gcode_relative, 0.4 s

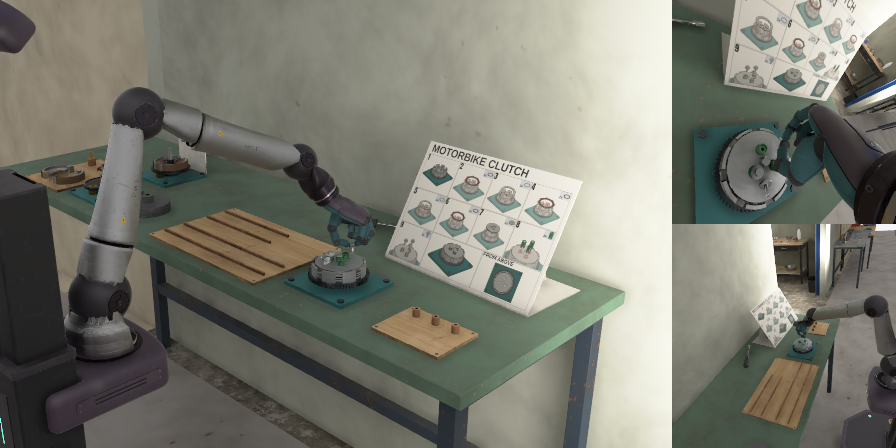R 591 -152 83, 1 0 -100, 76 -64 0, 4, tips 18 33 107, 19 59 107, 7 45 65, -10 42 58, -21 41 53. Base. Camera -635 -1314 787, 66 66 -36, 70 -71 0

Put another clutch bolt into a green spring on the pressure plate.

G91 G1 X1.3 Y11.5 Z-8.5 A0.0 B0.0 C0.0 S0.0
